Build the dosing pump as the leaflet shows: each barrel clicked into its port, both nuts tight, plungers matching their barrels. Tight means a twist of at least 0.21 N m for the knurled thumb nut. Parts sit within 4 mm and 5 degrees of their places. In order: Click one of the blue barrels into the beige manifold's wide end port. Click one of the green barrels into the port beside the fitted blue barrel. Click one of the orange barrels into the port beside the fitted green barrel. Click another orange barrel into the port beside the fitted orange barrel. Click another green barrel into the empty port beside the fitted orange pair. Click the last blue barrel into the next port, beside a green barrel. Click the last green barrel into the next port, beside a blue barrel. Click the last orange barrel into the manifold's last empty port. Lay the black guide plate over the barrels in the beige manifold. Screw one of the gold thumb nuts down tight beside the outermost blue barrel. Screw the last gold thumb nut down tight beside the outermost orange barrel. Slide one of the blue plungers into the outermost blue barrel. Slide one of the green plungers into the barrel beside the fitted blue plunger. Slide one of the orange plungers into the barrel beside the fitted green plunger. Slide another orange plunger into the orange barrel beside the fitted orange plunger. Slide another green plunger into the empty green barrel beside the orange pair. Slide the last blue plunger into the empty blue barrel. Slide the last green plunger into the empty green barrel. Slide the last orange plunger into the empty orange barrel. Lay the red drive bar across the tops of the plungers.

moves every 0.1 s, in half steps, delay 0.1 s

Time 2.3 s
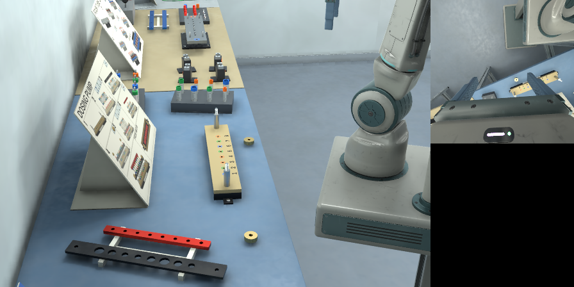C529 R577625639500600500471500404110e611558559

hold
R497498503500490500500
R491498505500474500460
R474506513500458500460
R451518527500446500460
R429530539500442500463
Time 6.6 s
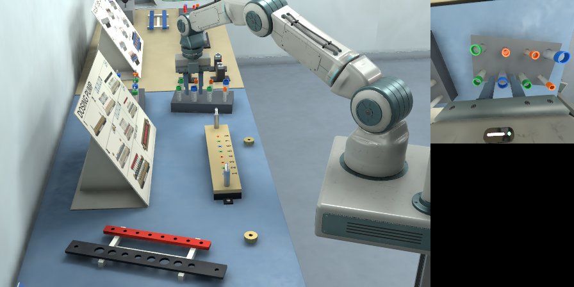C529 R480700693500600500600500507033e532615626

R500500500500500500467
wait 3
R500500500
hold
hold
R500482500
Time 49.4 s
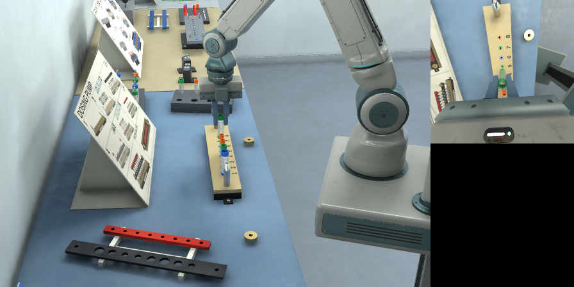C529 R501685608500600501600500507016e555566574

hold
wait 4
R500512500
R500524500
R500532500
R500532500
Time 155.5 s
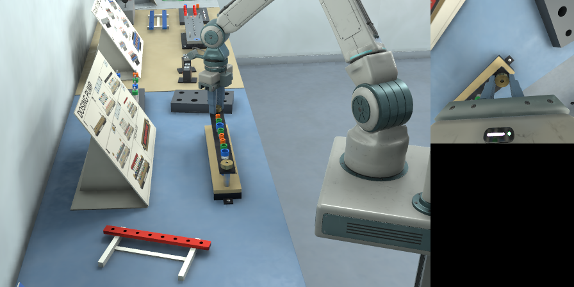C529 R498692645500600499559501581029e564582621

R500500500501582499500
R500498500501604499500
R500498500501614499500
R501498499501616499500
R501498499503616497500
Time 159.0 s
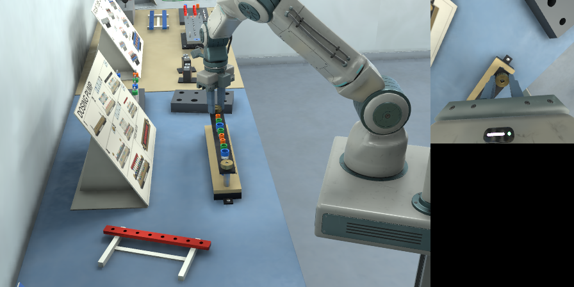C529 R498693644500600499570501571029e524589574

R500490500500474500500
R500492500500450500500
R503502500499420499500
R503504500499396499500
R501502499500386500500
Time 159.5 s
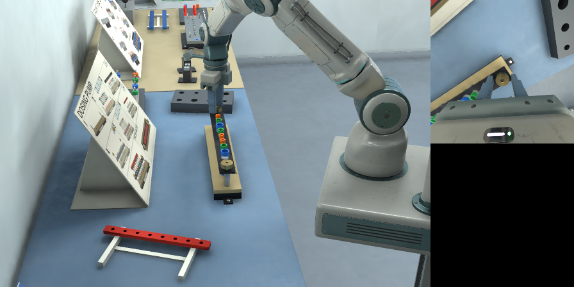C529 R498692644500600499531501595040e527586576

R501502499499384501500
R500500500497384500500
R500500500499386499500
R500502500500386500500
R500500500499384501500
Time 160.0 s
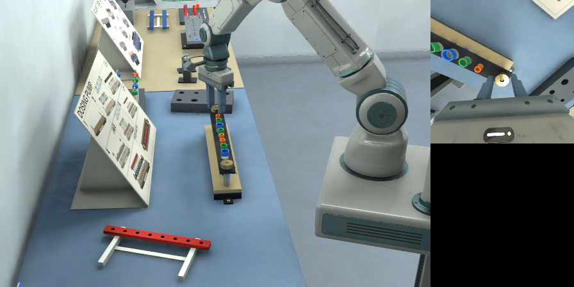C529 R498692644500600498431501573040e535581585

R501500501497384500500
R500500500499386499500
R499502499500386500500
R500500500499384501500
R501500499499384501500
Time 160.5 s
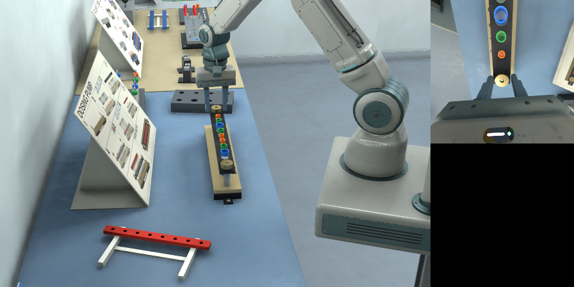C529 R498692644500600498403500474040e541579593

R500500500499386501500
R500500500497386500500
R500500500499384499500
R501502499499384501500
R501502499499386501500
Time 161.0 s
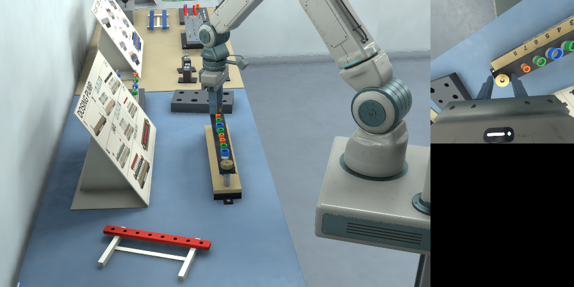C529 R498692644501600498477498403040e547578600

R501500501499386501500
R500500500499384501500
R500500500499384501500e518500522
R500500500499386501500
R500502500500386503500
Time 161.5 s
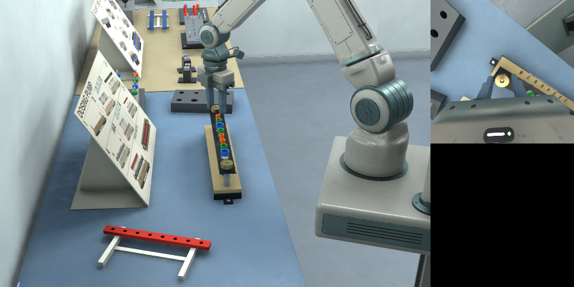C529 R498692644501600499575498433040e553578607

R500502500500384503500
R500500500499384501500
R500500500499386501500
R500500500499386501500
R500500500499388501500
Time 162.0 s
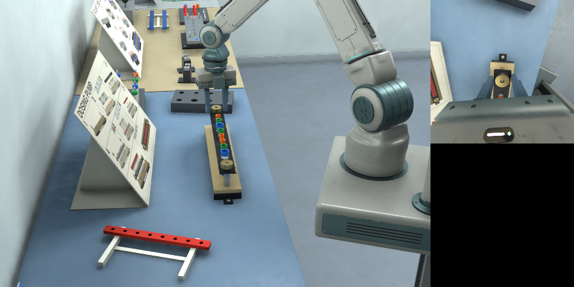C529 R498692645500600499594500534040e559579615

R500500500499408501500
R500500500500434503500
R500500500500466503500
R500500500500492500480
R500500500499524499500
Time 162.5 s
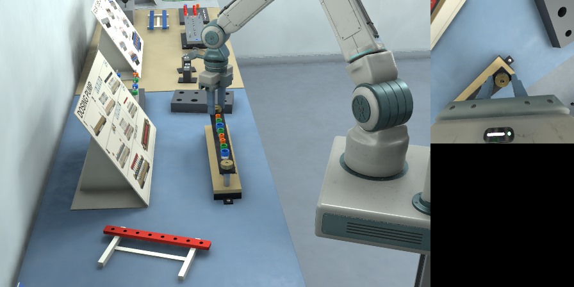C529 R498692645499600499557501582040e564581621

R500500500500552500500
R500500500501582499500
R500500500500606497500
R500500500500618497500
R500500500503618497500
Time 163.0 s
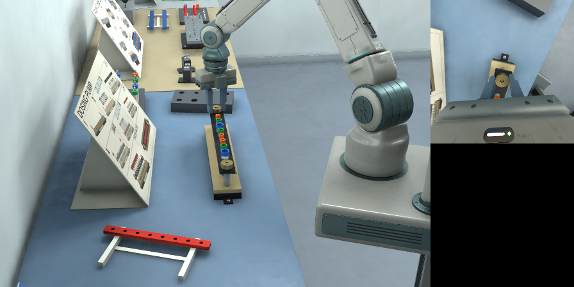C529 R498692645500600499596500528029e560580617

R500498500503618497500
R500498500500618497500
R500498500500618497500
R500498500502618496500
R500498500502620496500
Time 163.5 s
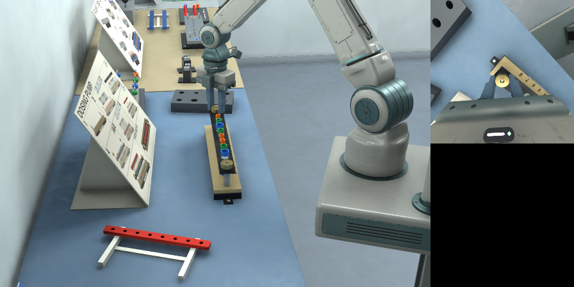C529 R498693644500600499569499427029e554578608

R500498500501620499500
R500498500501618499500
R500496500501618499500
R500496500501618499500
R500496500501618499500
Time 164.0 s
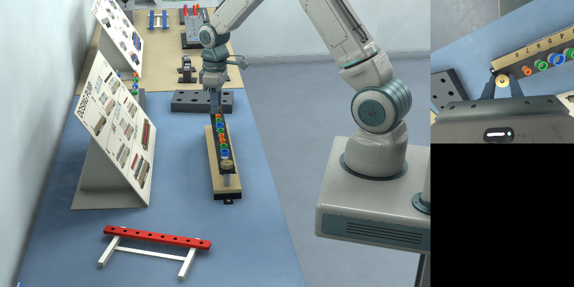C529 R498693644501600498465499406029e547578601

R500496500501618499500
R500496500503618500500
R500496500503618500500
R500494500501620499500
R500494500501620499500
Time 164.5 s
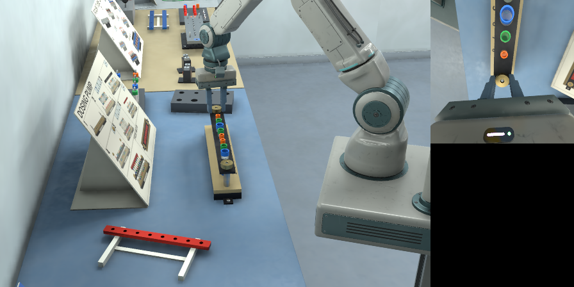C529 R498693644500600498401500488029e541579594

R500494500503618500500
R500494500503618500500
R500494500501618501500
R500494500501618501500
R500494500501618499500
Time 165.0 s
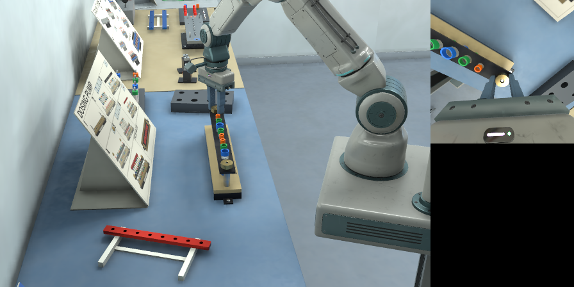C529 R498693644499600498445501584029e535581586

R500494500501618499500
R500494500503616500500
R500492500503600500500
R500492500501578501500
R500492500501560501500
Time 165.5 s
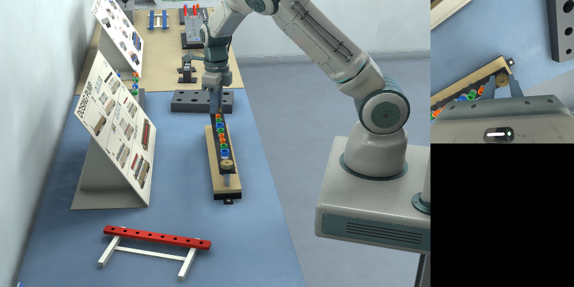C529 R498693644500600498541501591029e527586577

R500492500501546501500
R500492500501532499500
R500492500501522499500
hold
hold
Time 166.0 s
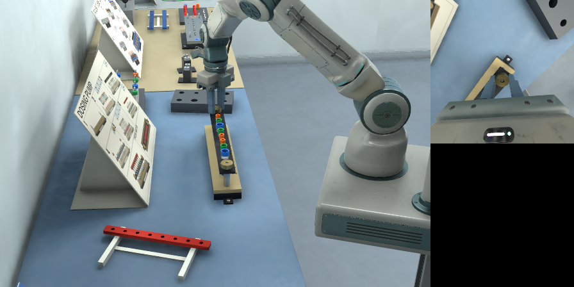C529 R498693644500600499569501572029e524589574

R500492500501500501500
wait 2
R500492500500512500500
R500492500500524500500
R500492500500524500500
R499492499500518500500
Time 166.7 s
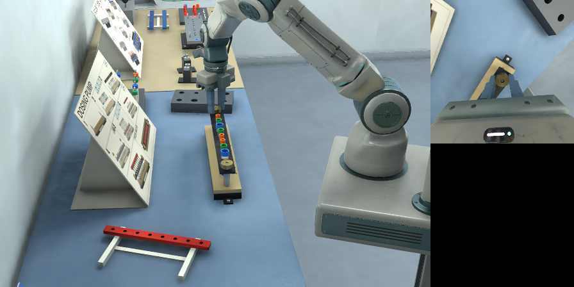C529 R498694644500600499575501566028e524589574

R499492499501512501500
hold
hold
R500492500500500500515
hold
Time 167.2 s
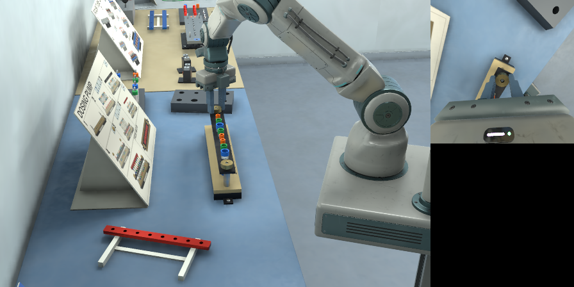C529 R498694644500600499581501559028e523590573

hold
hold
hold
hold
hold
hold
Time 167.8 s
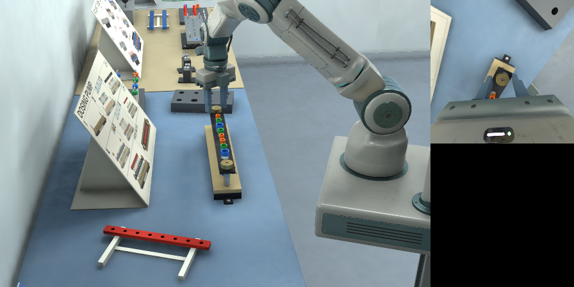C529 R498692644500600499581501559044e524589573

R500500500500478500496
R500500500500454500500
R500500500499426499500
R500500500499406499500e519484520
R501500501500398500500
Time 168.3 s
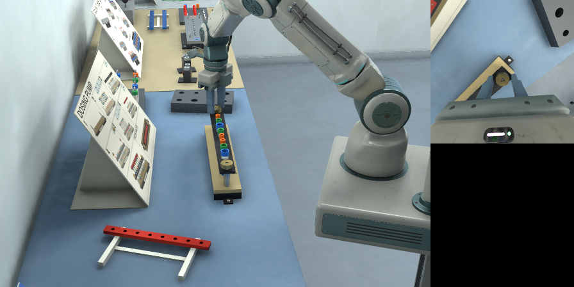C529 R498693644500600499550501586040e526587575

R500500500500396500500
R500500500497394500500
R500500500497398500500
R500500500500416500500
R500500500500440500480
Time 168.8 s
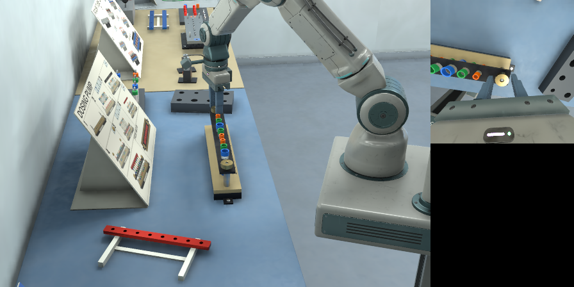C529 R498693644500600498459502591040e532583583

R500500500500468500500
hold
hold
R500500500500504500500
R500500500500520500500
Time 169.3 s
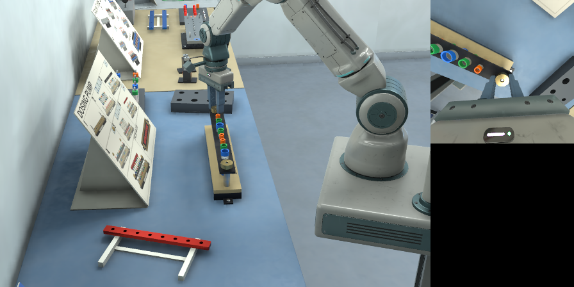C529 R498693644500600498441501581028e534581584

R500500500500540500500
R500500500500564500500
R500498500500582500500
R500498500501592501500
R500498500503590500500
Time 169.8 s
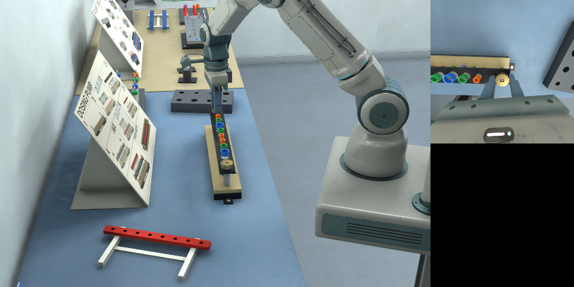C529 R498693644500600498489502599030e531583581

R500498500500576500500
R500500500500562500500
R500500500500548500500
R500500500501536499500
R500500500501526499500
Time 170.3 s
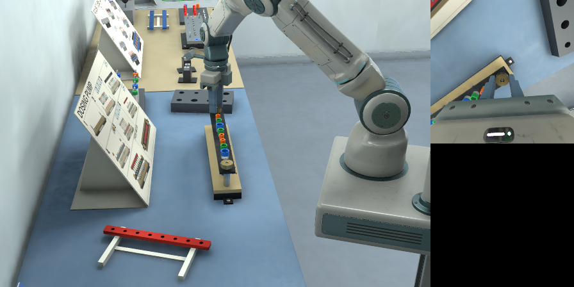C529 R498693644500600498547502588029e527587576

R500500500500516500500
R500500500500508500500
hold
hold
R501500499501514501500
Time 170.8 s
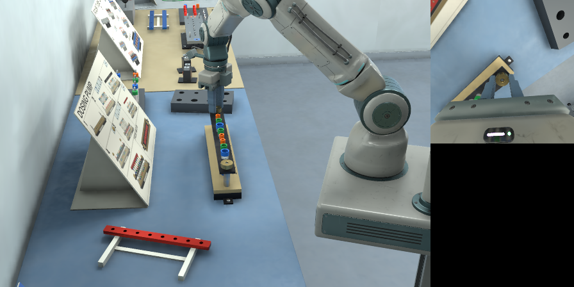C529 R498693644500600499555501583029e526588575

R501500499501526501500
R501500499500526500500
R500500500500520500500
R500500500500512500500
R500500500
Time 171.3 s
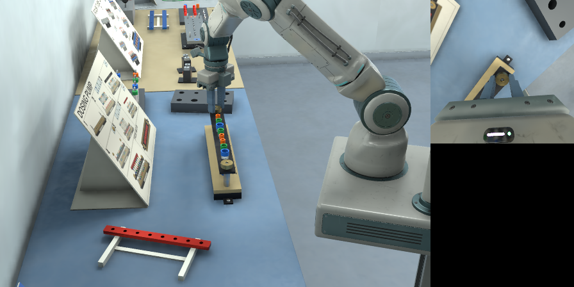C529 R498693644500600499569501573029e525588574

hold
hold
R500500500500514500500
R500500500500526500500
R500498500500526500500
R500498500500520500500
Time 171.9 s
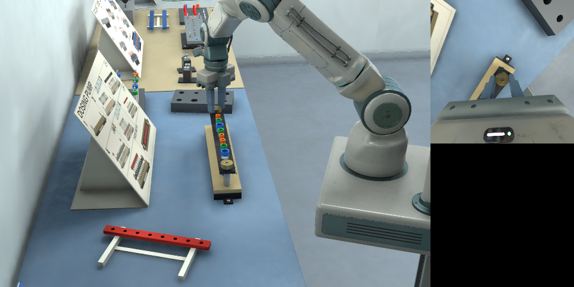C529 R498693644500600499575501566030e524589573

hold
hold
R500500500500502500515
hold
hold
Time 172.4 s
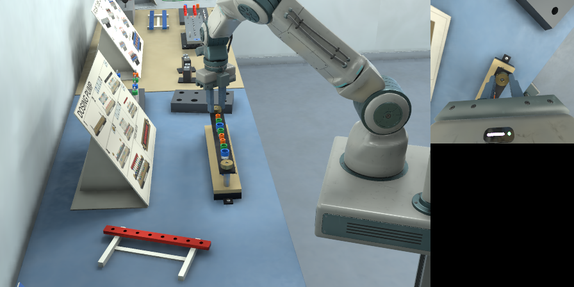C529 R498693644500600499581501559037e523590572

hold
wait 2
R500480500
R500460500
R499450499
R499454499
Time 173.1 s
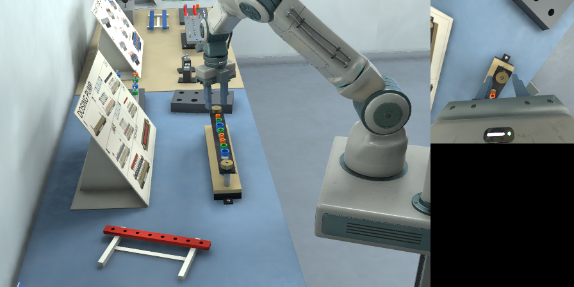C529 R498689644500600499581501558044e525588572

R500468500
R500482500
hold
R500498500
hold
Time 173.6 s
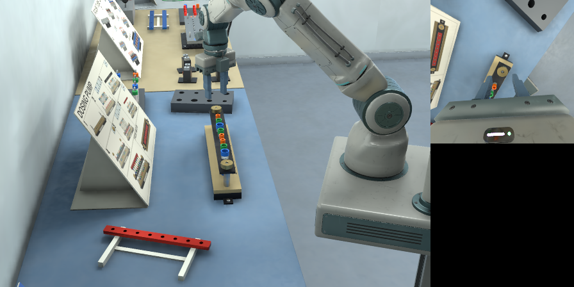C529 R498681644500600499581501558044e527585570

hold
B499500497
B495500490
B489500478
B483501465
R503498503 B477501454
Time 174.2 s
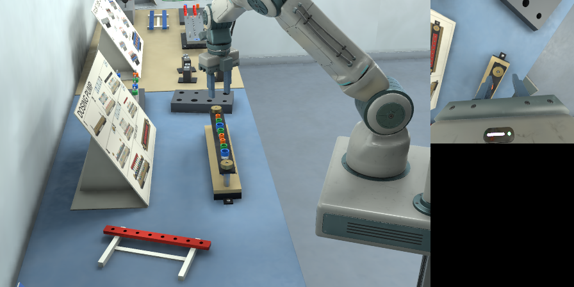C529 R502681646500600499583500556044e530585572

R503500503 B472501446
B468502439
B465502431
R501500501 B463503426
B461503424
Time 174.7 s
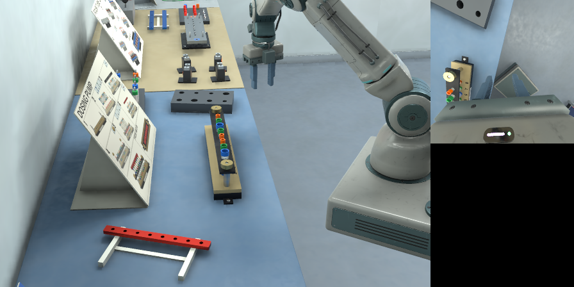C529 R537681661500600499593500537044e548585583

B460503422
B461503423
B462503424
R500500500 B463503428
B466502435
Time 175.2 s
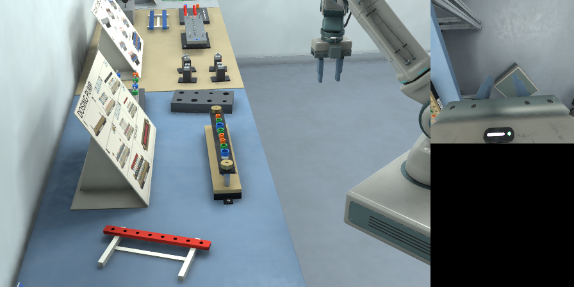C529 R589681669500600499600501509044e576585591

B470502442
B475502450
B479501459
R497500500 B484501471
B490501482
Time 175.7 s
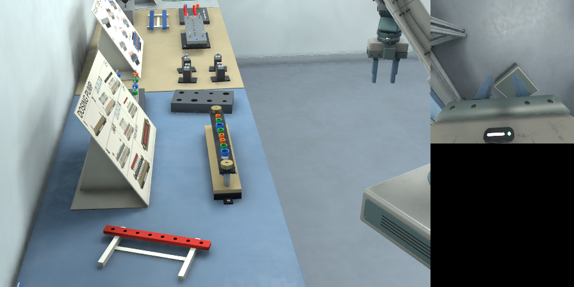C529 R626681665499600499599501488044e597585591

B497501491
R499500501 B506501494
B517500488
B530500477
B541499467
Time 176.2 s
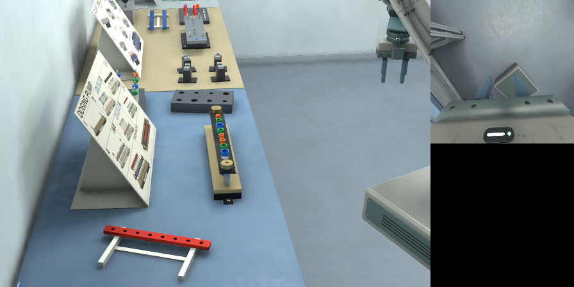C529 R631681666499600500599501484044e599585593

B550498462
R501502501 B557498458
B562497456
B565497453
B566497453
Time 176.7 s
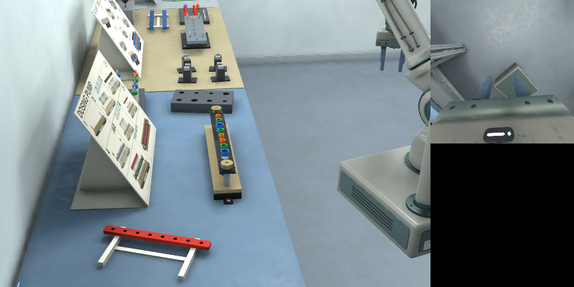C529 R637681692499600499596501472044e597585624

B564497457
B560497459
B553497464
B544498471
B534498479
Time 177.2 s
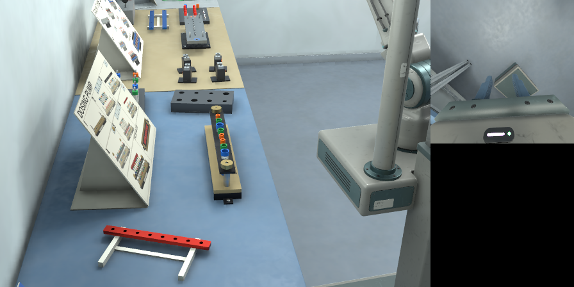C529 R650681723499600499590500457044e599585661

B523499487
R499498499 B511499495
B503499505
B502499513
B505499522
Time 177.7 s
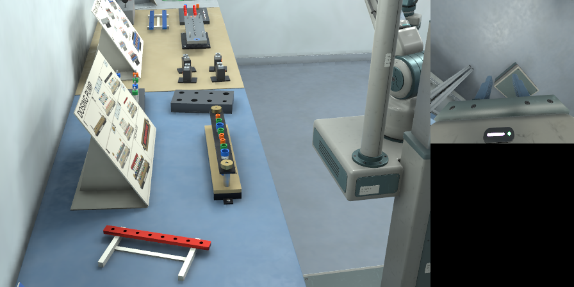C529 R654681732499600499588501453044e601585673

B508499531
R497500500 B511499541
B513500550
B515500558
R499500501 B517500565
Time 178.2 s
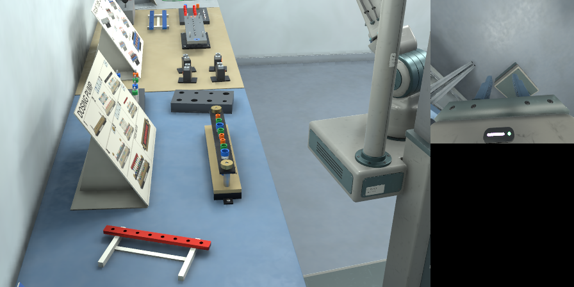C529 R636681738499600500593501464044e590585674

B519500572
R497500500500498500500 B521501578
B522501583
B522501586
B523501588
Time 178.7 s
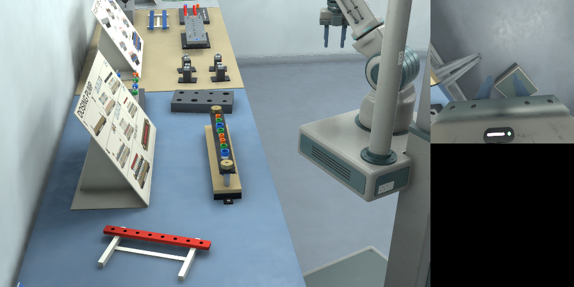C529 R597681746499600499599501489044e569585671

R500500500 B523502590
B523502590
B523502588
B522502583
B521502579
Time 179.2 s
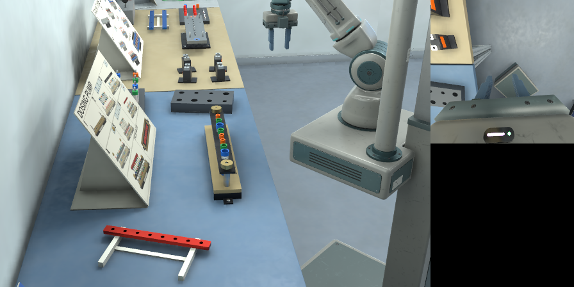C529 R549681740500600499598501520044e545585661

B519502573
B518501566
R501500501 B516501559
B514501551
R503500500 B511501543
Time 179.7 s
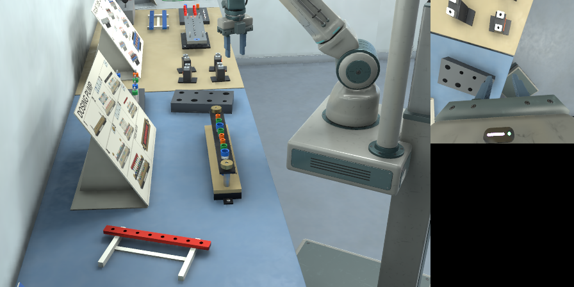C529 R512681725500600499590500544044e528585648

B509501532
B507501522
R501500501500502500500 B504501512
hold
R501498501
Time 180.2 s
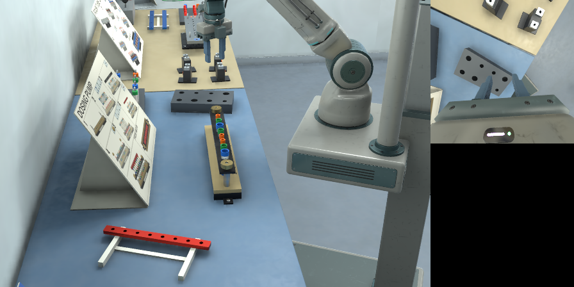C529 R497681716500600499584500554044e522585640

hold
hold
hold
R500498500500482500500 B500500500
R499498499500458500500
